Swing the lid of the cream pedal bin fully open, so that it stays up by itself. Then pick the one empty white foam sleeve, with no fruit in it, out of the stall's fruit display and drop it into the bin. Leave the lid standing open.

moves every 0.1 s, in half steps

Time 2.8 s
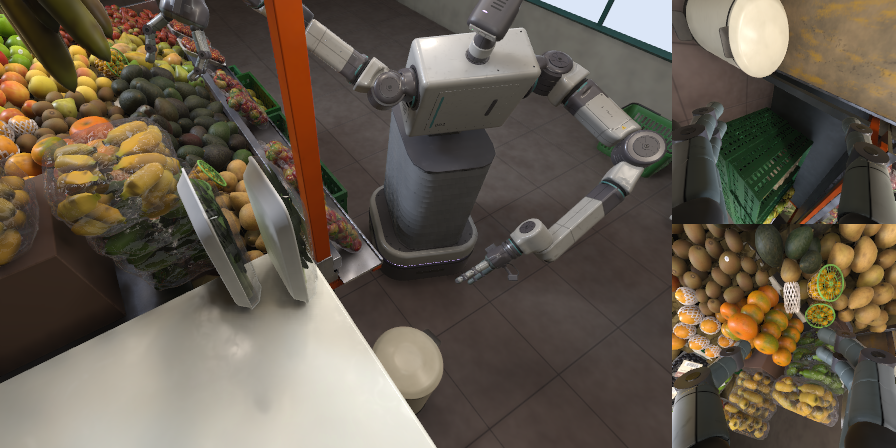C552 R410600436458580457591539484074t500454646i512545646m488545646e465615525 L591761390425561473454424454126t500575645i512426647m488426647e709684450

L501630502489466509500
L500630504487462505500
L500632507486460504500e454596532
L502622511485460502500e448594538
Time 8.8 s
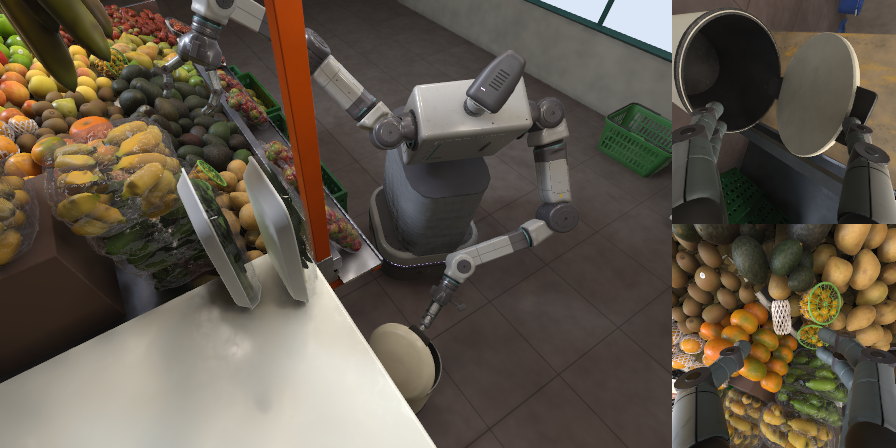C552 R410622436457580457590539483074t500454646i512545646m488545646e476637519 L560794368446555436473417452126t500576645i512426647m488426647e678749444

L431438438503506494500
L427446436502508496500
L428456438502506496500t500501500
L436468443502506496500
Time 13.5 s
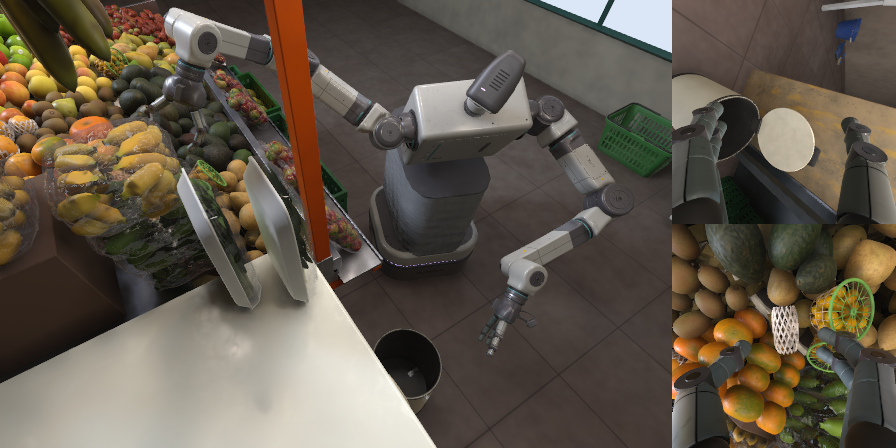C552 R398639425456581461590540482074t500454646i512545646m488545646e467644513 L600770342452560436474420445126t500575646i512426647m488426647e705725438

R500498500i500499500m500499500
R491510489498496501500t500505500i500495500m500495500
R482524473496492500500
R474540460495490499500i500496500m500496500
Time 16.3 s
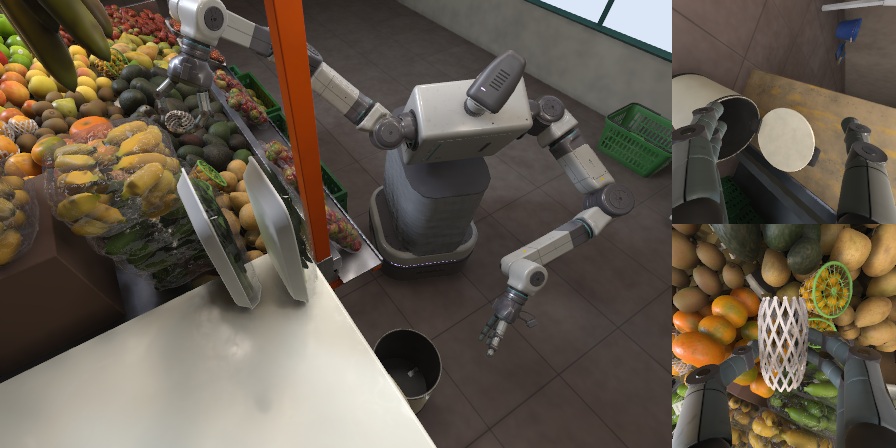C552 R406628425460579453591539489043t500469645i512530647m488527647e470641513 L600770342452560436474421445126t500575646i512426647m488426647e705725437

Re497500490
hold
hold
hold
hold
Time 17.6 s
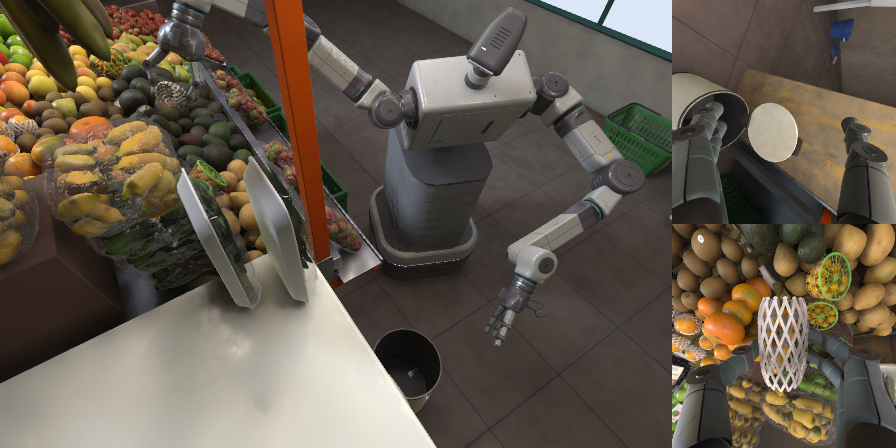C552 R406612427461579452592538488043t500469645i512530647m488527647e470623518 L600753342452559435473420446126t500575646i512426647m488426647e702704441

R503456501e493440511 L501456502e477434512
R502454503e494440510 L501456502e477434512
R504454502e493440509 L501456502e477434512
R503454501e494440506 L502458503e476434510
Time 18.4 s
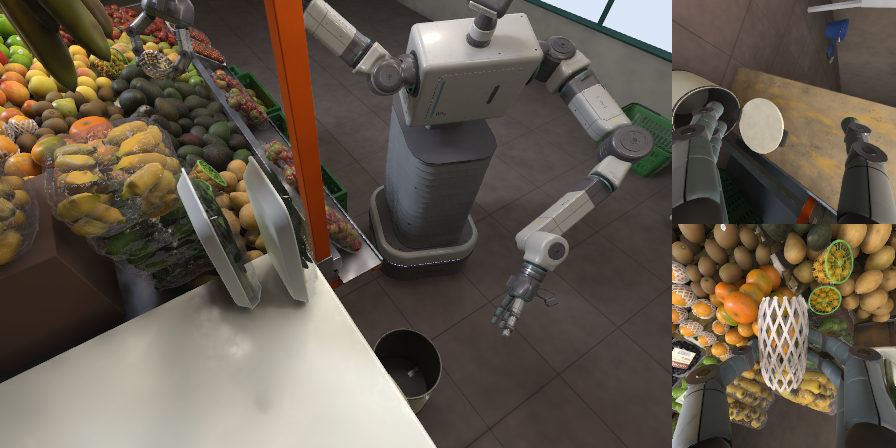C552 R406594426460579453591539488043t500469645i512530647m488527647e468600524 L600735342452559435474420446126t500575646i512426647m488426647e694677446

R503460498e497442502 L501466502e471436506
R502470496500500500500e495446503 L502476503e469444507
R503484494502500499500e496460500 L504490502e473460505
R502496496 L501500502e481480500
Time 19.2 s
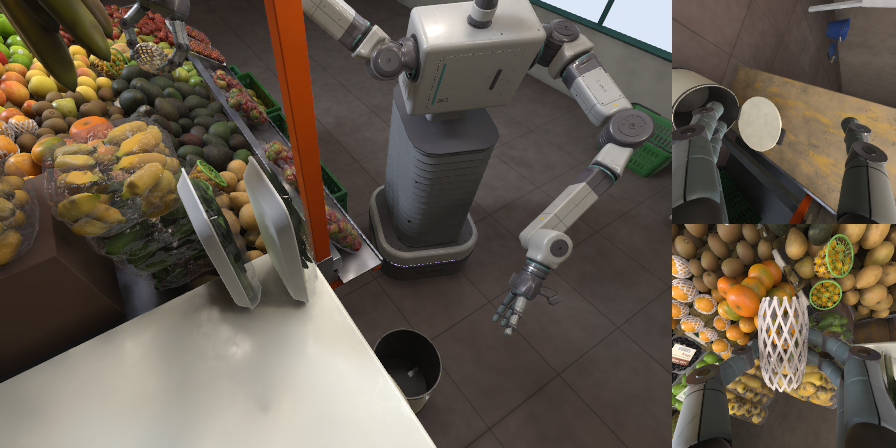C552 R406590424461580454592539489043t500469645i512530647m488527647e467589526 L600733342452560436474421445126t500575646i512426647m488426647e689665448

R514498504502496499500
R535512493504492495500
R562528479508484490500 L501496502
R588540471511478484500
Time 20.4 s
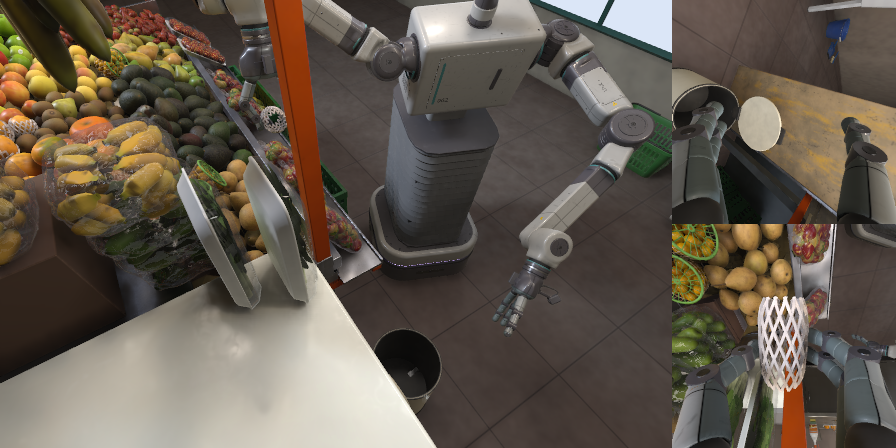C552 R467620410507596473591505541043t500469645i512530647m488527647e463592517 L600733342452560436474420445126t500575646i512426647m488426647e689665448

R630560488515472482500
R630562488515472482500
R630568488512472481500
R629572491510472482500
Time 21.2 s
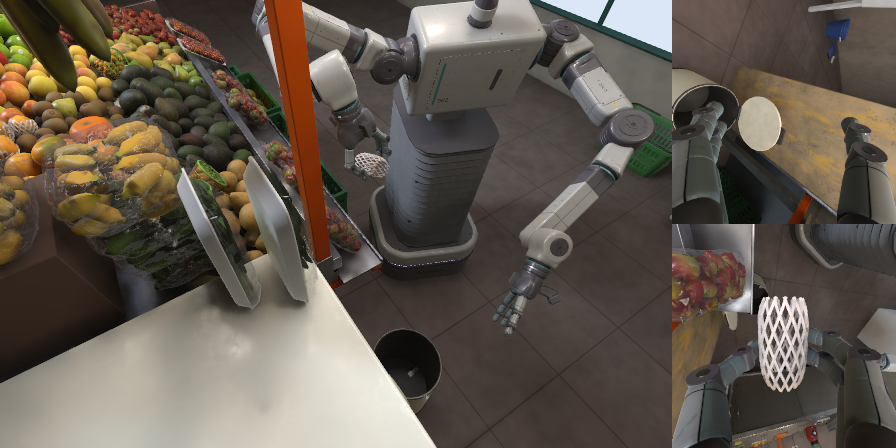C552 R519651405538592495567476570043t500469645i512530647m488527647e460598497 L600733342452560436474421445126t500575646i512426647m488426647e689665448

R616588499500480472500
R613594503496484470500
R607596509493488469500
R603600513491490466500
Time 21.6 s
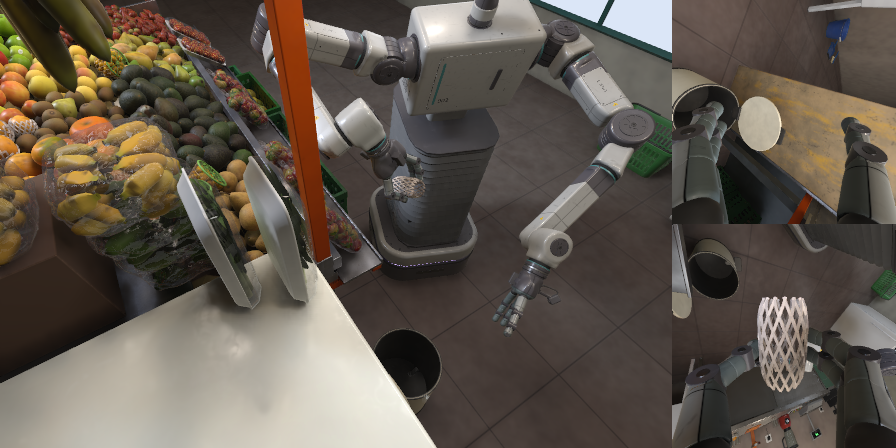C552 R542671406556583500553465577043t500468645i512529646m488527647e458606486 L600733342452560436474420445126t500575646i512426647m488426647e689665448

R597610522488494460500
R584618532484502458500
R563622544481512456500
R539620554478524455500
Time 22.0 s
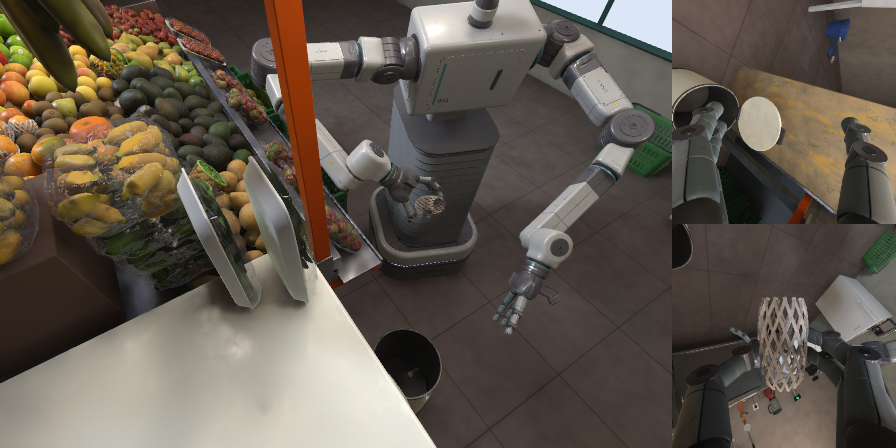C552 R559694412578562490543459580043t500468645i512529646m488527647e453626483 L600733342452560436474421445126t500575646i512426647m488426647e689665448

R517612557478532459500e466690604
R504602554480538466500e488676628
R491596545482544473500e514646634
R491606531486548480500e537640629
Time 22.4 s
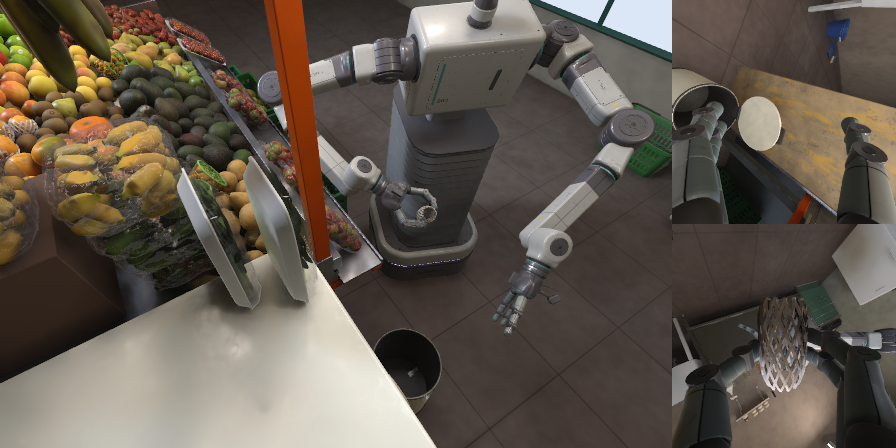C552 R559715420583540460555458572043t500468645i512529646m488527647e449661507 L600732342452560436474420445126t500575646i512426647m488426647e689665448

R493616516488550488500e561644622
R500628493491550496500e583648597
R506634471495548503500e601642568
R511634452499542510500e605628528
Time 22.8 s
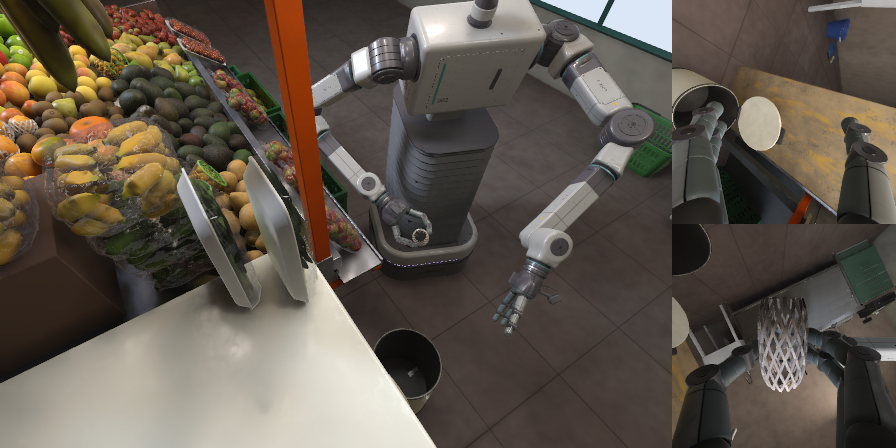C552 R559742416565535433575460552043t500468645i512529646m488527647e465691529 L600732342452560436474420445126t500575646i512426647m488426647e689665448

R512628442502536515500e600610497
R512624430504532519500e591594465
R511618424505526520500e581578445
R505614414506522522500e573562422
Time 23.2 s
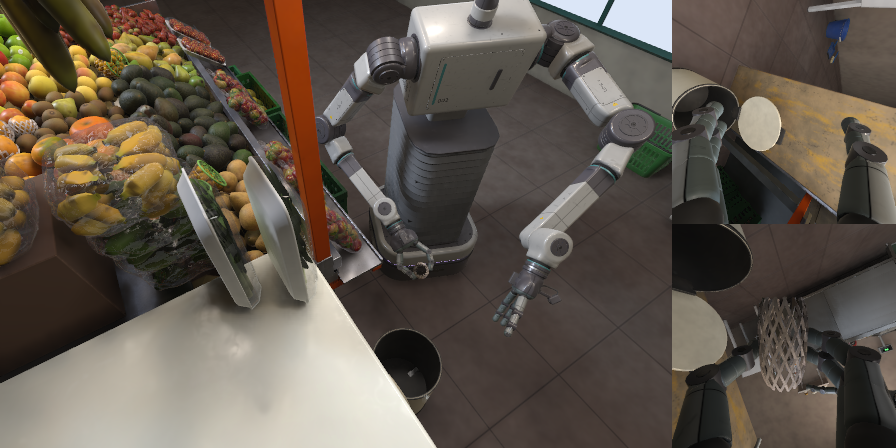C552 R560768401545544422589469534043t500468645i512529646m488527647e486711525 L600733342452560436474420445126t500575646i512426647m488426647e689665447

R498610410508520521500e565550410
R493606402510518522500e560538393
R489602402513516522500
R481596393514514524500
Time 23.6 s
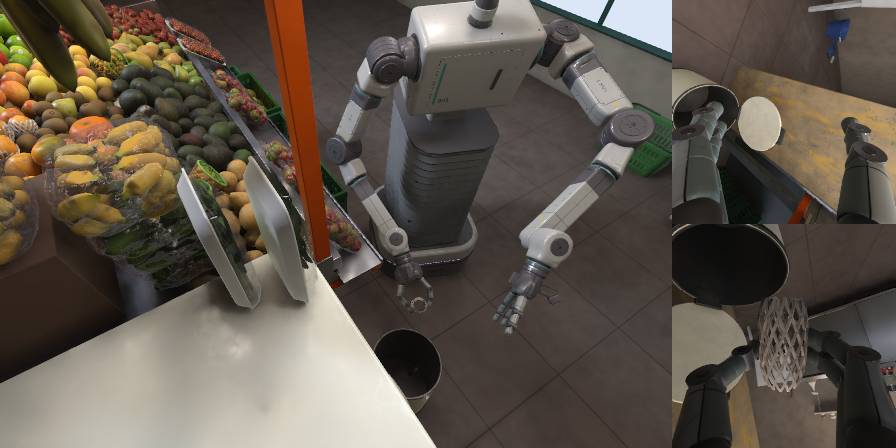C552 R558790381528555421596481521043t500468645i512529646m488527647e500720506 L600733342452560436474420445126t500575646i512426647m488426647e689665448

R477594395517510525500
R474584397517510525500
R471570408516510523500
R475550431514508520500
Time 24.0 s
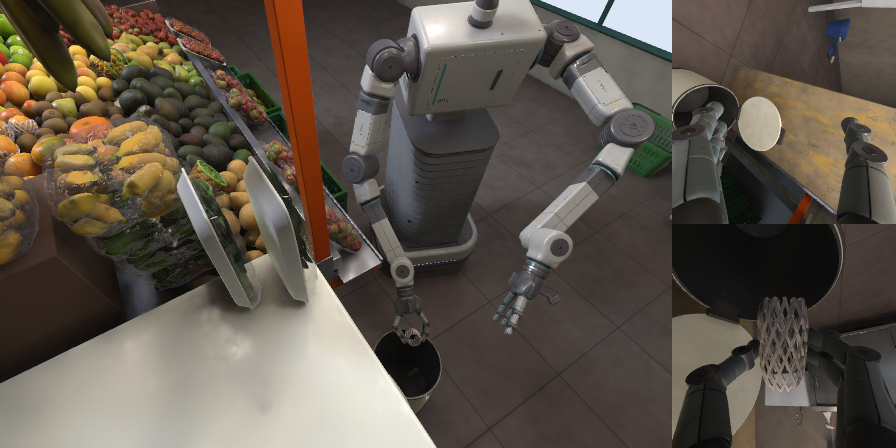C552 R553808360513566426599495513043t500468645i512529646m488527647e513720482 L600733342452560436474420445126t500575646i512426647m488426647e689665448

R479530449512504516500
R487516475508502509500
R495502491505502504500
hold
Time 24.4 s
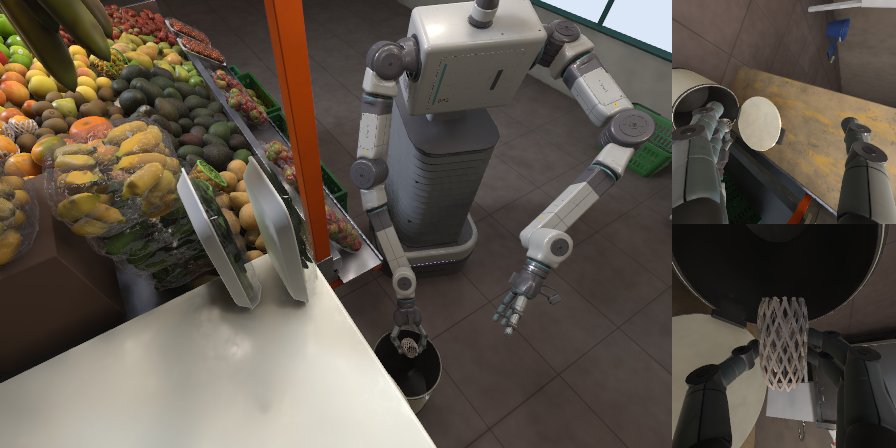C552 R550811355508570429599500511043t500468645i512529646m488527647e520717472 L600733342452560436474420445126t500575646i512426647m488426647e689665448

hold
R499498503t500507499i500494499
R501500502t500503500i500498500m500498500
R501500502t500499500i500501500m500501500
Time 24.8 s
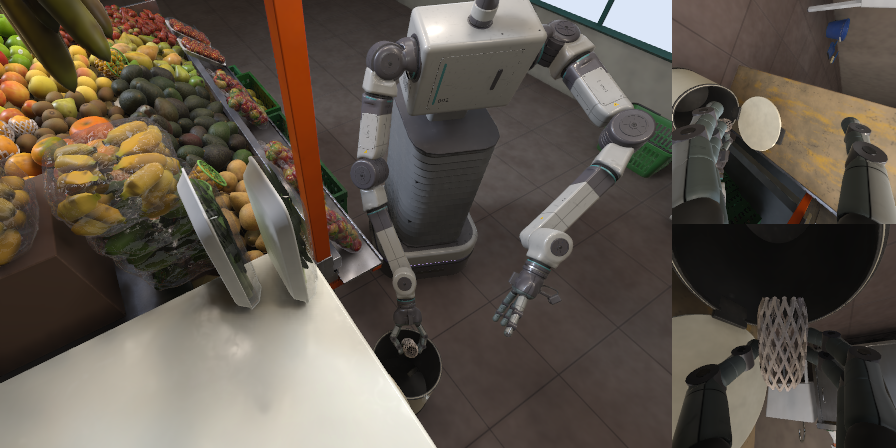C552 R550811355507571430599501511044t500468646i512530647m488527647e520717471 L600733342452560436474420445126t500575646i512426647m488426647e689665448

Ri500501500
Rt500499500i500502500m500502500
Rt500498500i500502500m500502500
Rt500496500i500504500m500505500
R502492503t500490500i500509500m500512500
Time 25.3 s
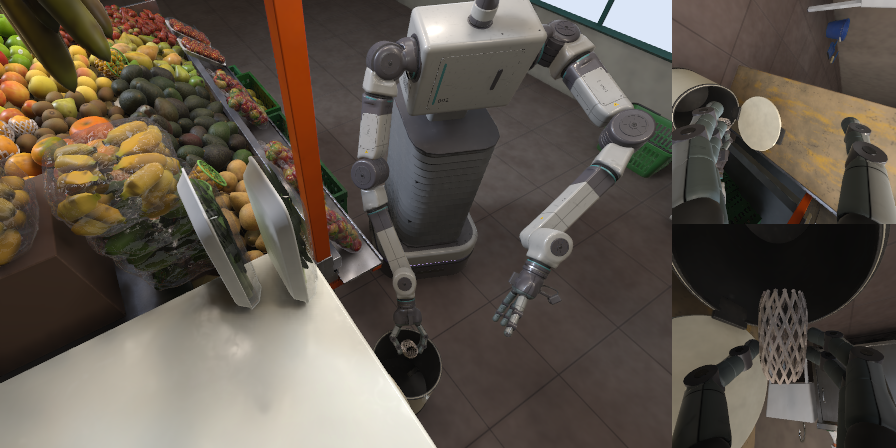C552 R550812355507571430599501511050t500465646i512533647m488531647e521717471 L600733342452560436474420445126t500575646i512426647m488426647e689665448

R507478517495500499500t500486500i500514500m500516500
R515460533487500498500t500483500i500518500m500519500
R523442551483500499500t500483500i500519500m500519500
R531428561478500499500t500484500i500518500m500518500
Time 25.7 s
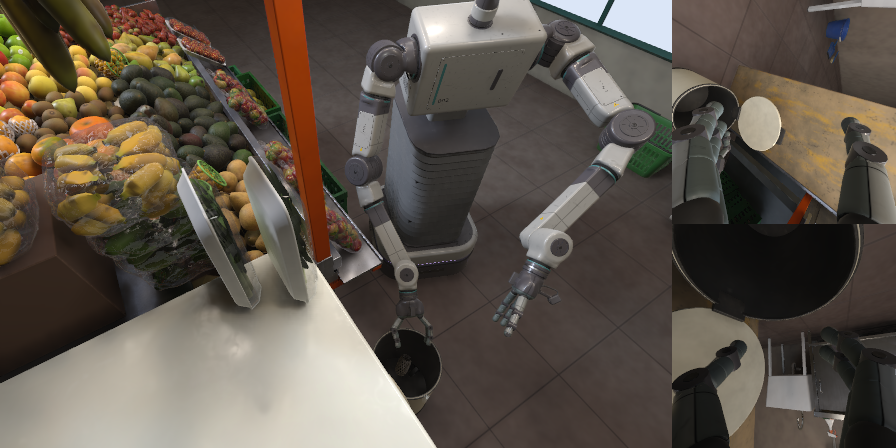C552 R553805361508566425599500511088t500446646i512551647m488551647e514719480 L600733342452560436474420445126t500575646i512426647m488426647e689665448

R531426561477500497500
R530430559477500497500m500506499
R527440549480500498500
R520456537486500499500e487502533
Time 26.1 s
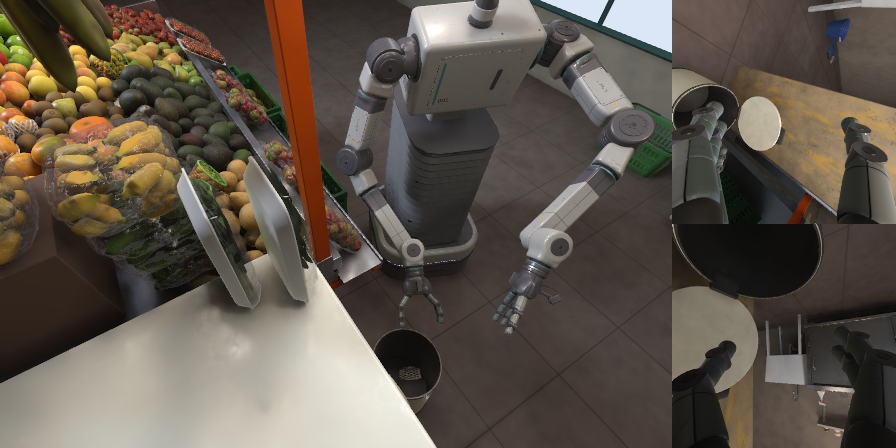C552 R560791372509554416599501511109t500436646i512563647m488563647e509722495 L600732342452560436474420445126t500575646i512426647m488426647e689665448

R511474519
hold
R501496502
hold
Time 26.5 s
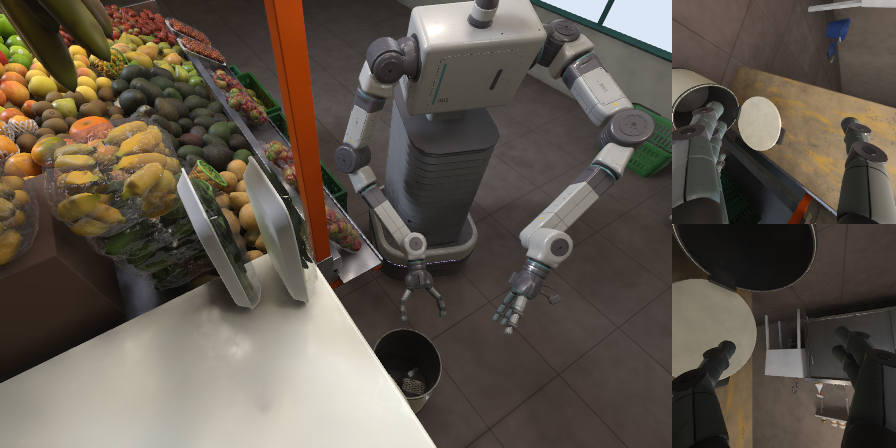C552 R561788375509552415599501511110t500436646i512563647m488563646e507722497 L600733342452560436474420445126t500575646i512426647m488426647e689665448

hold
hold
R500498500
hold
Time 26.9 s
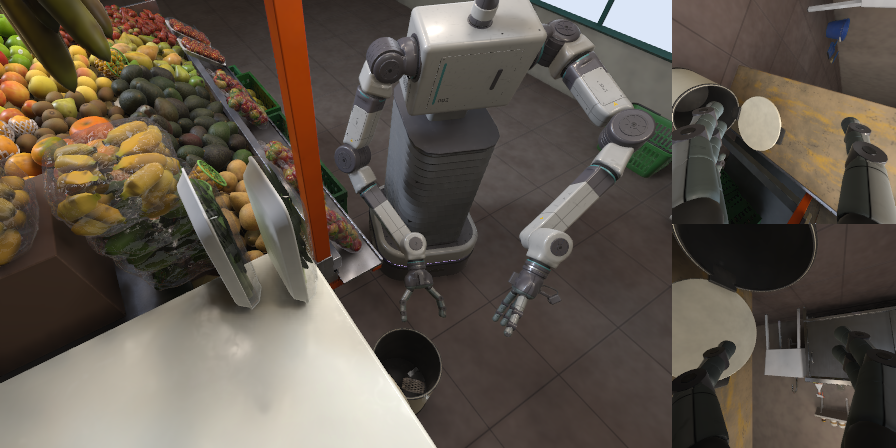C552 R561788375509552415599501511110t500436646i512563647m488563646e507722497 L600733342452560436474420445126t500575646i512426647m488426647e689665448

R500498500
hold
hold
hold
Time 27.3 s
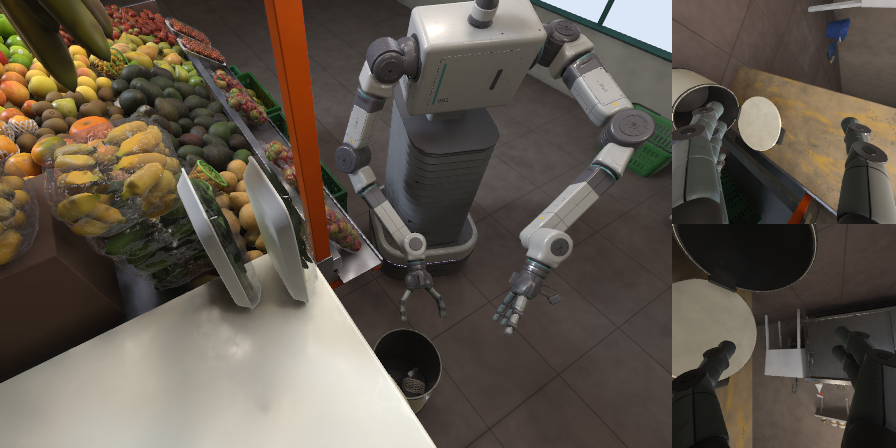C552 R561789375509552415599501511110t500436646i512563647m488563646e507722497 L600733342452560436474420445126t500575646i512426647m488426647e689665448

hold
hold
hold
hold
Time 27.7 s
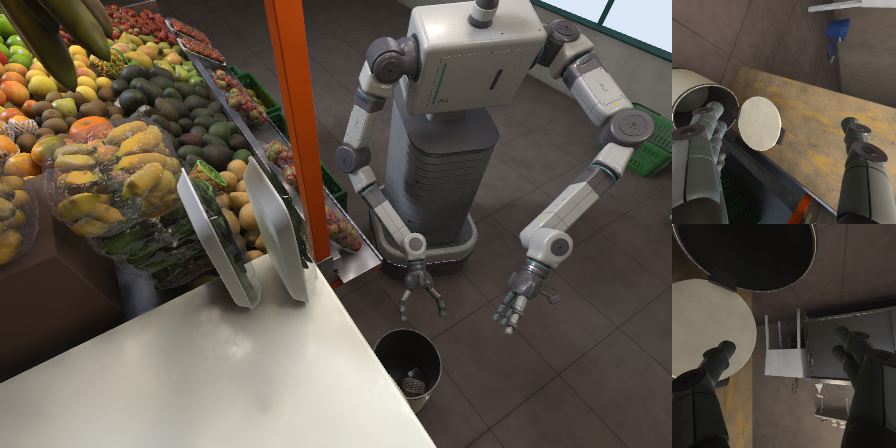C552 R561789375509552415599501511110t500436646i512563647m488563646e507722497 L600733342452560436474420445126t500575646i512426647m488426647e689665448

done
